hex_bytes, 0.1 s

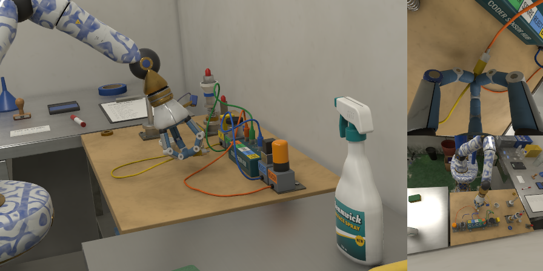R -81 493 1535, 33 94 -8, 24 -17 -96, 2, tips 0 -11 132, 6 7 130, -7 4 130. Base. Camera 535, -3 28 96, 100 9 0

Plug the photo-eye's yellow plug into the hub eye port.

8098027E982081984BFFF800800800800800800800800800800800800
